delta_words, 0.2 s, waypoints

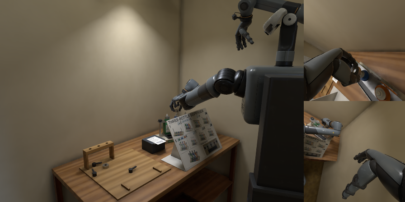R 539 -38 1251, 36 92 -18, -11 23 97, 96, tips 17 -13 122, 29 106 123, 6 107 125, -18 107 121. L 188 426 1551, -1 100 -1, 100 1 2, 28, tips 16 -26 123, 26 -71 124, 6 -71 124, -14 -43 56. Base. Camera 653, 0 23 97, 100 1 0

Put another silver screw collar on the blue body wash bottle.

R right 0 cw 1t500500500i500500500m500500500r500500500 L right 2 down 10 tipaway 0 close 14t501490497i500506499m500504499r500500500 B500500500
